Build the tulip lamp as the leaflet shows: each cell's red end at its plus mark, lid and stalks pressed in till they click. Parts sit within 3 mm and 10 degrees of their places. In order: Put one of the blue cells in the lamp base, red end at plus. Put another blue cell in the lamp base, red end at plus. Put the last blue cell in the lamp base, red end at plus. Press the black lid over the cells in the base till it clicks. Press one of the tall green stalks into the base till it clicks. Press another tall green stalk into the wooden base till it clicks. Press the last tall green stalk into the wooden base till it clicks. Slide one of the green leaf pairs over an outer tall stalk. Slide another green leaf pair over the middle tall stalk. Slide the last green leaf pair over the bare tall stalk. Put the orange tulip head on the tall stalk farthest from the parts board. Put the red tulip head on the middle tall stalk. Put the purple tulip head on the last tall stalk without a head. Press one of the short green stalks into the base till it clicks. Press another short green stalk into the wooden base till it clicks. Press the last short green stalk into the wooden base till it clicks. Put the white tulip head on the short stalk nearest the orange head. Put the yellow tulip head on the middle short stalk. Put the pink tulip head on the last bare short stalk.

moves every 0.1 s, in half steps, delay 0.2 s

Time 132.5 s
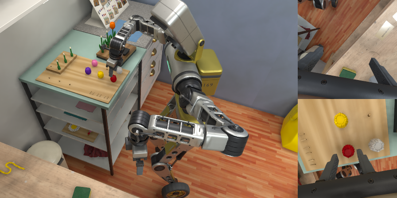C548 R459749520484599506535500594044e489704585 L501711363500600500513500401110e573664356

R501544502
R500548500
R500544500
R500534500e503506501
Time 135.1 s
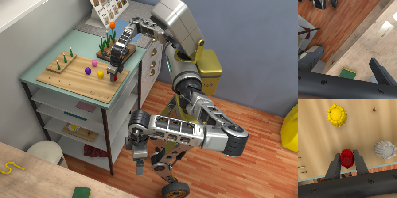C548 R459759521484599506535500594028e491707585 L501711363500600500513500401110e573664356

R491444561500504500500
R488444582500504500500
R486446591500504500500
R484448592
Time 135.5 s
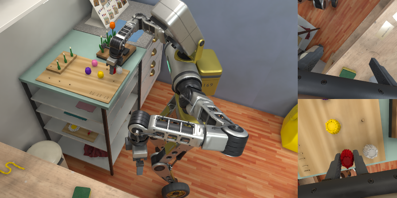C548 R457748531484599506536500593028e499701593 L501711363500600500513500401110e573664356

R484450594500504500500
R485454596
R485456596502504499500
R485458596502506499500
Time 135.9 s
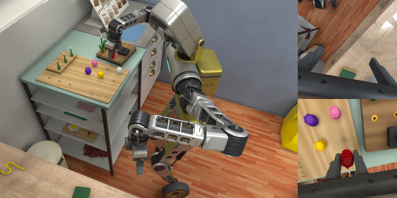C548 R454736554484599506539500592028e512695601 L501711363500600500513500401110e573664356

R484462598
R485464600500504500500
R484466598500506500500
R483470596
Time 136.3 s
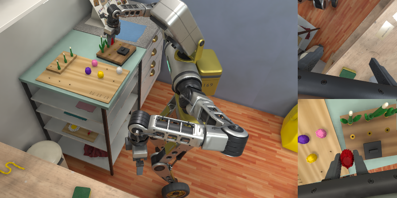C548 R451728573485599507542500591028e520693604 L501711363500600500513500401110e573664356

R487476578503502501500
R492484557503502501500
R496492529
R498498507500502500500
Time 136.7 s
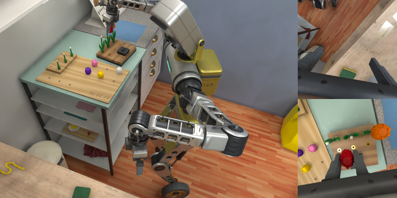C548 R448722594485599508544500590028e522692605 L501711363500600500513500401110e573664356

hold
hold
R500500500
hold
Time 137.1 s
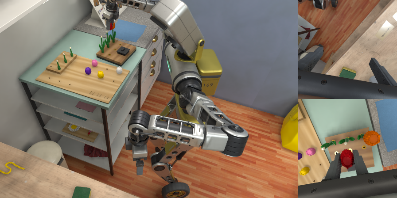C548 R448721595485599508545500589028e522692604 L501711363500600500513500401110e573664356

R490500506
R471502513
R467510515
R480518510
R493522505
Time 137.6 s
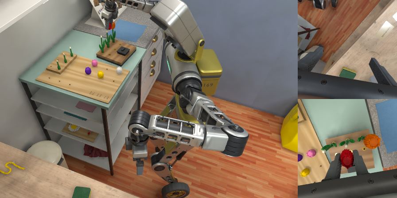C548 R443722597485599507545500589028e518693603 L501711363500600500513500401110e573664356

R498522501
R500522500
R500522500
R500522500500500500516
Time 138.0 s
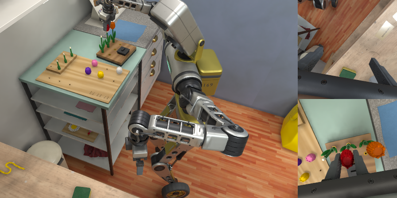C548 R442726597485599508545500589028e519693604 L501711363500600500513500401110e573664356

hold
hold
hold
hold
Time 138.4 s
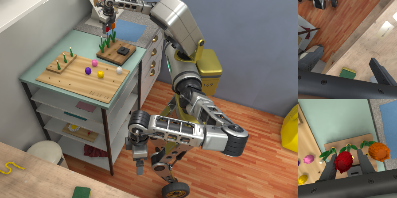C548 R442729597485599508545500589044e519694604 L501711363500600500513500401110e572664356

hold
hold
hold
hold
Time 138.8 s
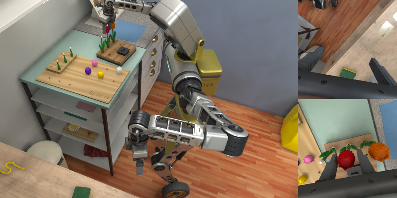C548 R442729597485599508545500589044e519694604 L501711363500600500513500401110e573664356

hold
R500490500
R500478500
R500468500
R499462496
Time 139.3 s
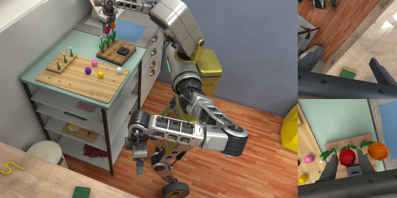C548 R442727597485598508545500589044e519693604 L501711363500600500513500401110e573664356

R492458479503498501500e479492495
R482456460504498505500e475490490 Le501496502
R475470435504496511500
R469492418505496513500
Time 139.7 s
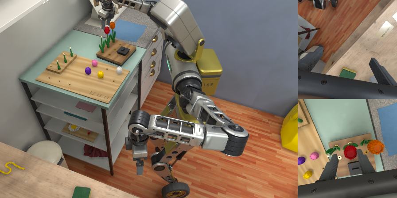C548 R439717591481598509544500590044e515692602 L501712363500600500513500401110e573664356

R466518412507496512500
R467536414507496512500
R469546418505496513500
R470550422505496513500
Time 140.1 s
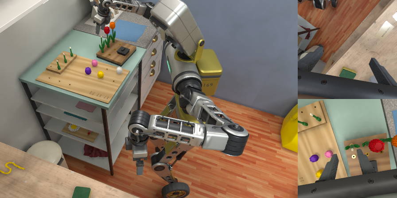C548 R433720574473595513541499591044e507693599 L501711363500600500513500401110e573664356

R470552422505496513500
R471552423503496514500
R471554425502496512500
R471556425504496511500
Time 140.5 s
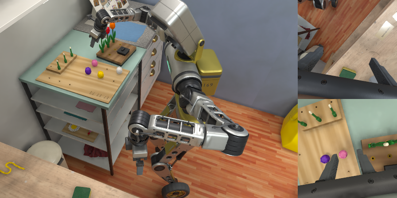C548 R426732557463591516539500592044e500698594 L501711363500600500513500401110e573664356

R471558425504494511500
R474556431504496511500
R479544446504498509500e471516470
R488530462503498507500
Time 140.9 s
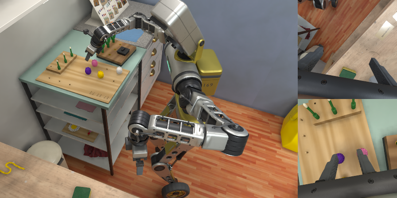C548 R419746539454587518536500593044e490704586 L501711363500600500513500401110e573664356

R493514481
R498506494
hold
hold
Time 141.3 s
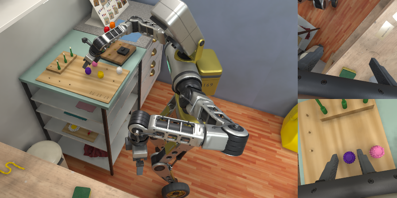C548 R418749535452586518535500594044e488705583 L501711363500600500513500401110e573664356

R500516500
R500534500
R500546500
R502548499
R502544499
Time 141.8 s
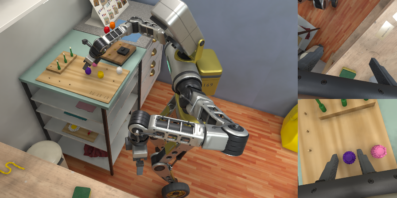C548 R418753535452586518535500594044e488708583 L501711363500600500513500401110e573664356

R500534500
R500518500
R500506500
hold
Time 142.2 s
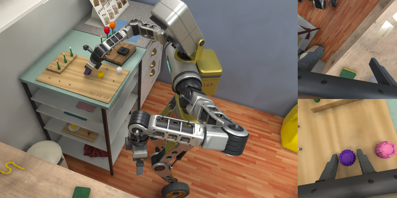C548 R418762535452586518535500594044e489711582 L501711363500600500513500401110e573664356

R500500500500500500497
R500500500500500500496
hold
R500500500500500500497
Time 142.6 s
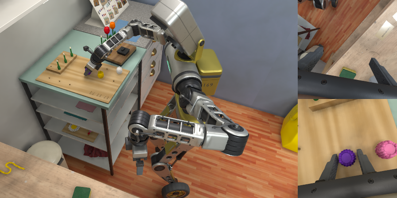C548 R418762535452586518535500594040e489711582 L501711363500600500513500401110e573664356

hold
R500500500500500500497
hold
hold
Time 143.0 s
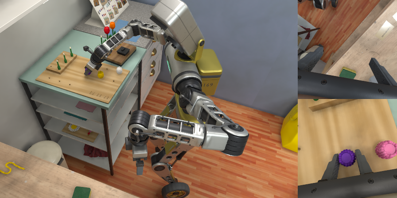C548 R418762535452586518535500594036e489711582 L501711363500600500513500401110e573664356

hold
R500500500500500500497
R500500500500500500496
hold
hold
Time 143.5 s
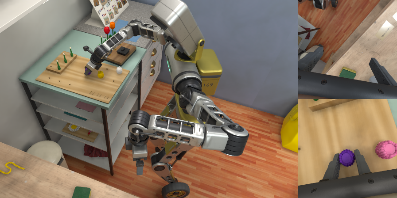C548 R418762535452586518535500594032e489711582 L501711363500600500513500401110e573664356

R500494500
R500486500500500500497
R500480500500500500496
R501476502
R508460514
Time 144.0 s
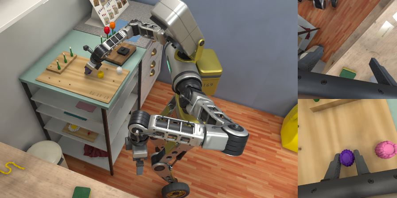C548 R418760535452586518535500594029e488710582 L501711363500600500513500401110e573664356

R518444530500502500500
R527434549500504500500
R536430566500504500500
R541430574500506500500
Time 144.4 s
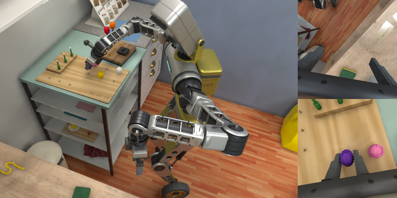C548 R421750540452586519536500593028e493705588 L501711363500600500513500401110e573664356

R544432575499506498500
R544436577499506498500
R545440579500506500500
R546444581500506500500
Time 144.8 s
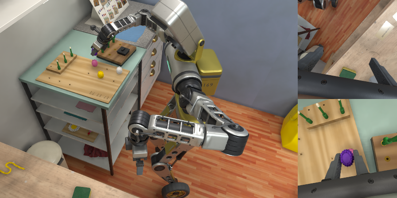C548 R431733558453586521540500592028e507698598 L501711363500600500513500401110e573664356

R546452581500506500500
R538464567500506500500
R527474548
R512486525
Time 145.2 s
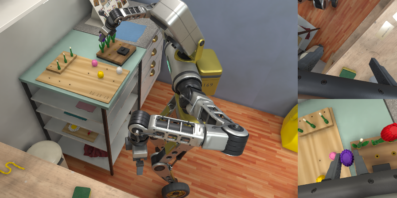C548 R441722575453586522544501590028e523692605 L501711363500600500513500401110e573664356

hold
hold
hold
R485502510
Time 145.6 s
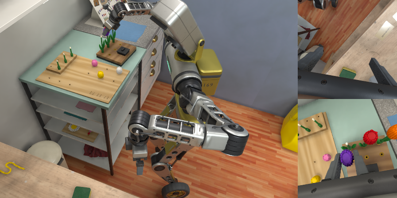C548 R443721578454586523544500590028e526692605 L501711363500600500513500401110e573664356

R467504519
R458506520
R462508519
R478514510
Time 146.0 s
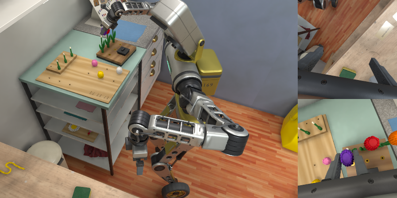C548 R436722582454586523544500590028e522693605 L501711363500600500513500401110e573664356

R493520505
R500520500
R502520499
R500520500
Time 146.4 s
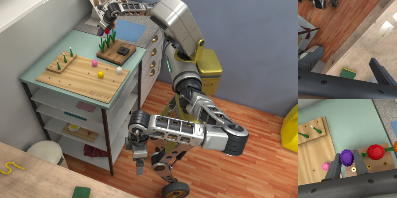C548 R434726583454586523544500590028e521693604 L501711363500600500513500401110e573664356

R500522500501500497515
R501520502
hold
hold
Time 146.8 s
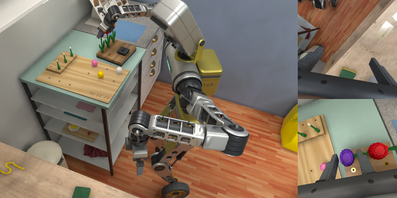C548 R434729583454586523544499590043e522694604 L501711363500600500513500401110e573664356

hold
hold
R500488500
R500478500
R499470498
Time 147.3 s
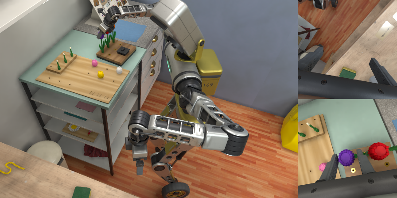C548 R434729583454586523545499590043e522693604 L501711363500600500513500401110e573664356

R497464499
R483454494498498501500
R463452486500496500494
R438474479500492500500e439500476 Le500500500
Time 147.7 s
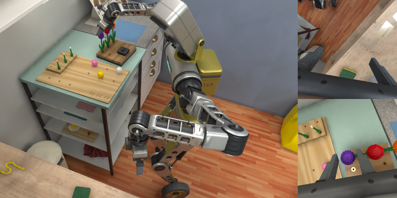C548 R433721583454586523544500590043e519693603 L501711363500600500513500401110e573664356

R421506472500490500495e435502471
R416532472501490502500
R419550473500488500500
R424558475500488500500
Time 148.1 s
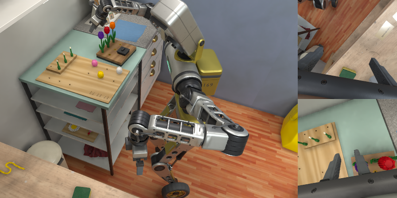C548 R419718578453586520539500592032e504694597 L501711363500600500513500401110e573663356

R428562474501490502500
R431566475501492502500
R436566479501492502497
R451554484501492502500
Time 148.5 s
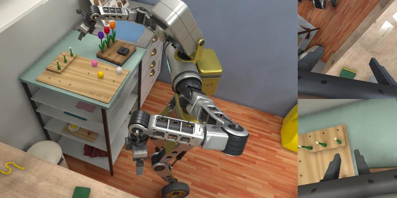C548 R402731572452586516531500595032e493699589 L501711363500600500513500401110e573664356

R468540489
R483520494501498502500
hold
hold
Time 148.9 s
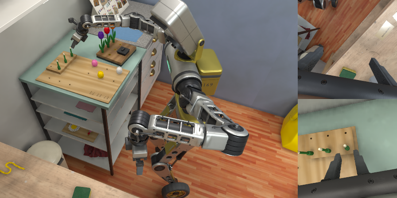C548 R393741569451586514527500596029e488702584 L501711363500600500513500401110e573664356

hold
hold
hold
R493516503
R482530505
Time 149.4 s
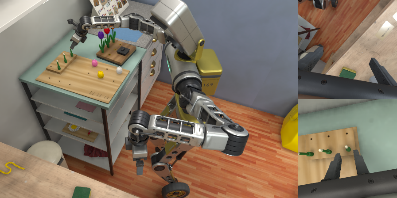C548 R393741569450586514527500596029e488702584 L501711363500600500513500401110e573664356

R476540505
R477540507
R481536505
R485528506
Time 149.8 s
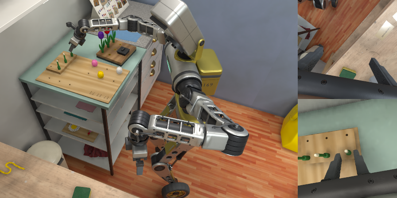C548 R388749570450586514527500596029e485705580 L501711363500600500513500401110e573664356

R491516504
hold
hold
R500500500500500500470
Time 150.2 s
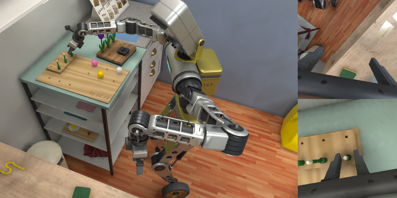C548 R386753571450586514527500596029e484706578 L501711363500600500513500401110e573664356

hold
hold
hold
hold
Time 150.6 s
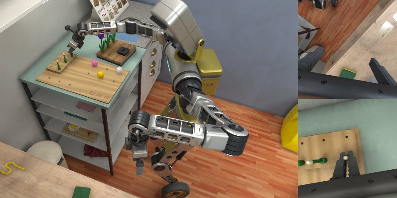C548 R386753571450586514527500596007e484706578 L501711363500600500513500401110e573664356

hold
R500492500
R500482500
R500476500
R503470501
R514458508
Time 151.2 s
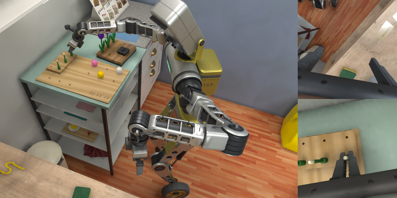C548 R386751571450586514527500596007e484705578 L501711363500600500513500401110e573664356

R529446515
R550440524500502500500
R565436531499504498500
R571434535
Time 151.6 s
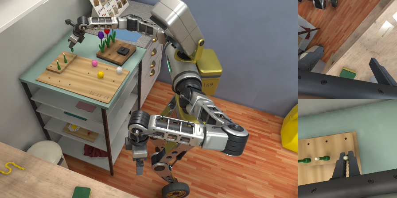C548 R392739574450585514527500596007e489701585 L501711363500600500513500401110e573664356

R571434535499502498500
R573436534500504500500
R573436534500504500500
R574438536499504498500
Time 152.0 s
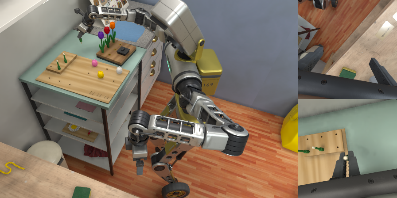C548 R408724582450585516530500596007e501696595 L501711363500600500513500401110e573664356

R574438538
R576440537499502498500
R578444536499504498500
R581456540500504500500
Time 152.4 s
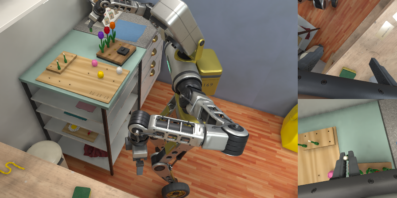C548 R425710590451586516532500595007e514692602 L501711363500600500513500401110e573664356

R585474543500504500500
R584506541
R579536538499502498500e599496513
R568562532499504498500e596500504
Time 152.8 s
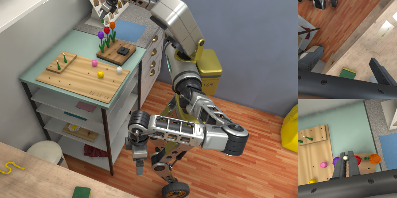C548 R441704597451585518534500594007e533690606 L501711363500600500513500401110e573664356

R555580526
R539592519
R528596513
R521598511500502500500
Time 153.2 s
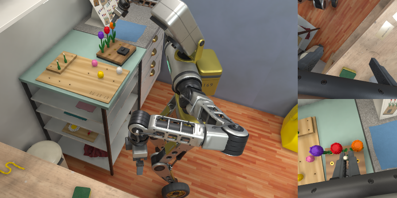C548 R456722604452586519536500593007e552689606 L501711363500600500513500401110e573664356

R519596510e524496495
R513578506e510504498
R510554503
R505526502
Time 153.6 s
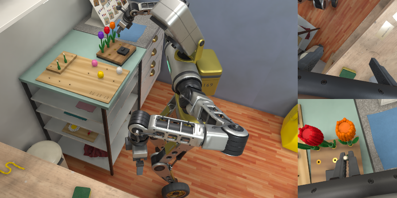C548 R460741606453586519537500593007e557688605 L501711363500600500513500401110e573664356

R503508501
hold
hold
R500502500
R498506501
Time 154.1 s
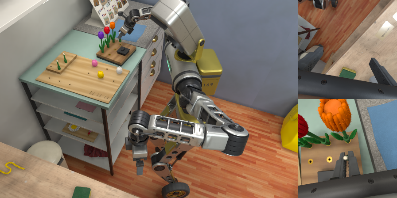C548 R461746606452586519537500593007e558688605 L501711363500600500513500401110e573663356

R498510501
R500512500
R500512500
R500510500
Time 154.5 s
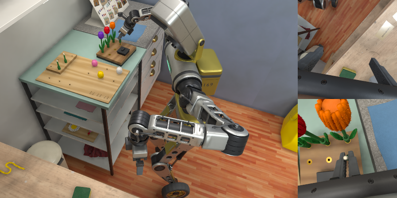C548 R461748606452586519537500593007e557688605 L501711363500600500513500401110e573663356

R500510500
R500514500
R500516500
R500518500
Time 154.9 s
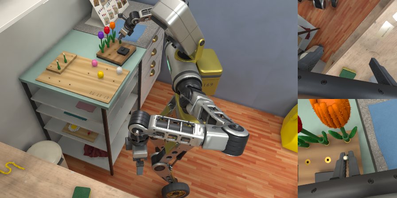C548 R461749606452586519537500593007e557688605 L501711363500600500513500401110e573663356

R500516500
R500518500
R498522501
R498526501
